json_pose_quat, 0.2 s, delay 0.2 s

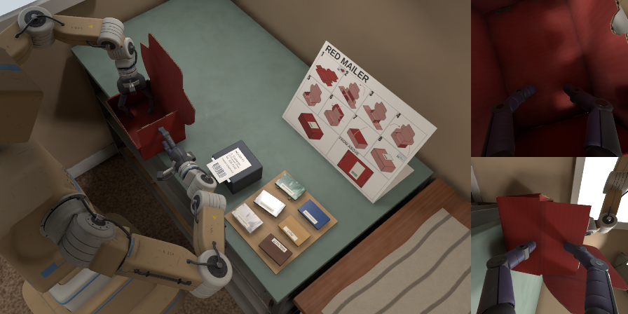R 407 -49 854, 22 97 -14, 3 14 99, 46, tips 0 -31 146, 0 31 147. L 451 133 779, -16 -32 -93, -89 45 0, 44, tips 0 31 146, 0 -30 146. Base. Camera -7 -754 1985, 39 37 -84, 69 -73 0
{"right": {"position": [0.407, -0.049, 0.854], "rotation": [0.074, 0.082, 0.750, 0.652], "gripper": 0.046, "thumb": [0.000, -0.031, 0.146], "index": [0.000, 0.031, 0.147]}, "left": {"position": [0.451, 0.133, 0.779], "rotation": [0.156, 0.516, -0.837, 0.097], "gripper": 0.044, "thumb": [0.000, 0.031, 0.146], "index": [0.000, -0.030, 0.146]}, "base": [0.000, 0.000, 0.000]}

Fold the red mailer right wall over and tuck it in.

{"right": {"position": [0.407, -0.027, 0.850], "rotation": [0.070, 0.109, 0.889, 0.440], "thumb": [0.000, -0.031, 0.145], "index": [0.000, 0.031, 0.146]}, "left": {"position": [0.450, 0.134, 0.769], "rotation": [0.154, 0.514, -0.838, 0.095], "gripper": 0.065, "thumb": [0.000, 0.035, 0.148], "index": [0.000, -0.046, 0.149]}}
